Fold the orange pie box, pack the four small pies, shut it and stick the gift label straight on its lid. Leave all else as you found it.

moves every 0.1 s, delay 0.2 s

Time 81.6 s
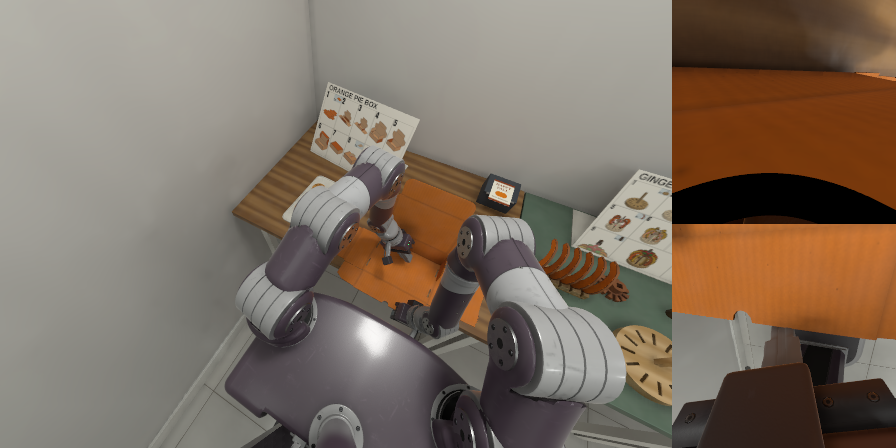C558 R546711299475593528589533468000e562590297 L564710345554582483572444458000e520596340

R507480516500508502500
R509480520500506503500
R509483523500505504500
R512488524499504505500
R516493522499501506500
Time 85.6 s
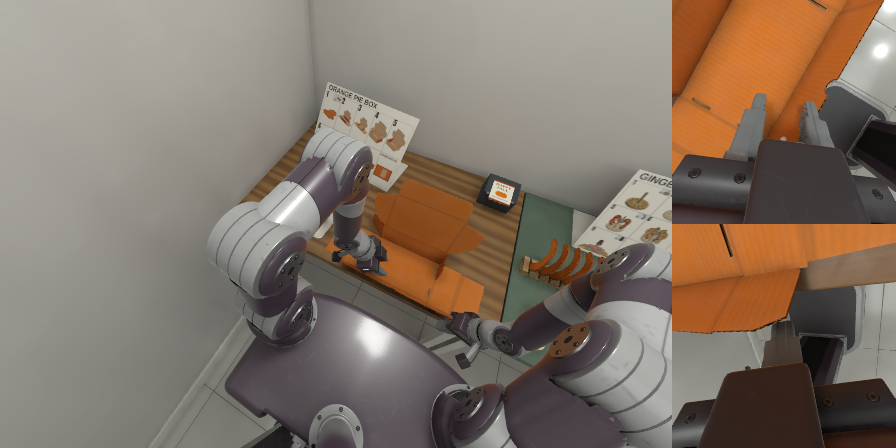C558 R578705288468590528578542455000e604584278 L535687326551586500481511402036e498569316

L495502486514514499500e500504491
L496501491509510499500e501503496
hold
L499500499501501500500
hold
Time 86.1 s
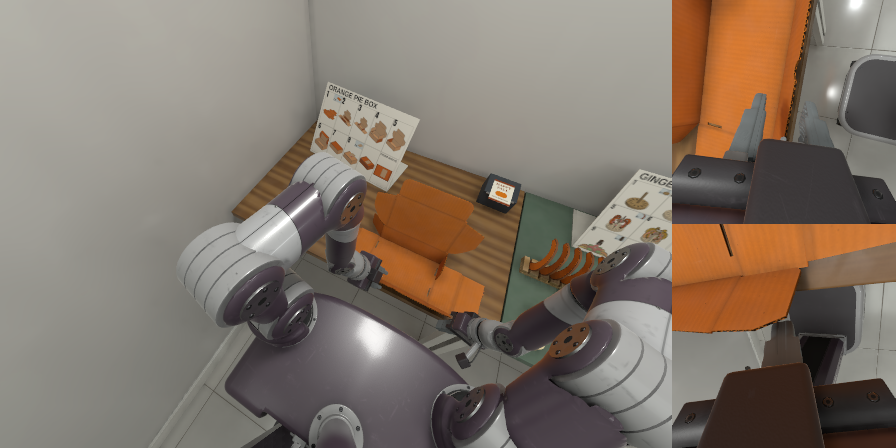C558 R579704289468590528578542455000e604584278 L533689318554584509454538419036e496571307

hold
hold
hold
R499499498
hold
hold
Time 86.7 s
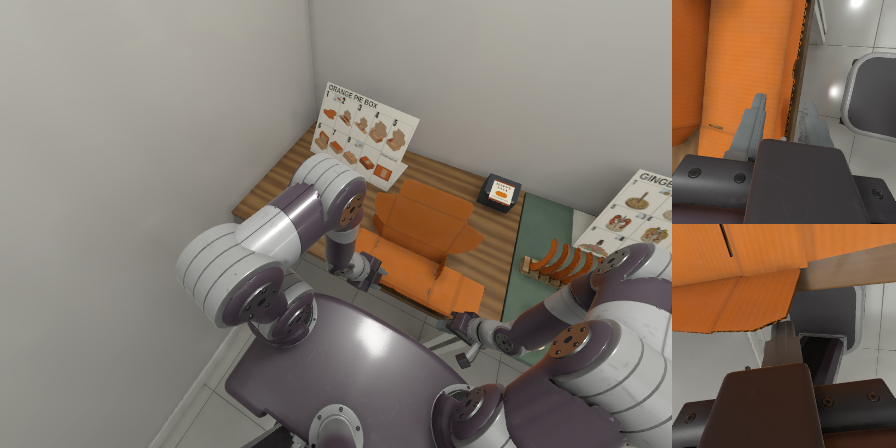C558 R579704288468590528578542455000e604584278 L533689318554584509453538420036e496572307

hold
R499499500 L501506501501500499500e506506507
L502513503e512514513
L504519506503499498500
L505523507504498497500e517527516
Re501500500 L505525506504499498500e520529519
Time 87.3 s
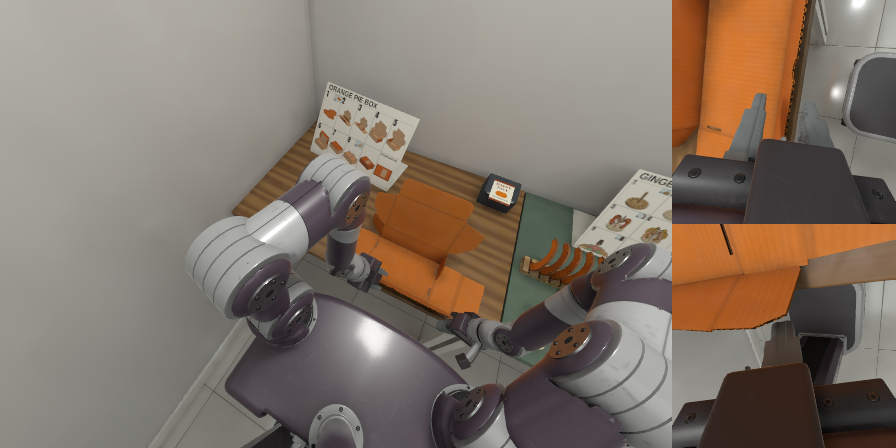C558 R578704288468590528578542455000e604584278 L533692319554583509454539421036e499574310

L505525507504499498500
L504520506504499498500
Re501500500 L502514503503499498500e508519506
L500508501
hold
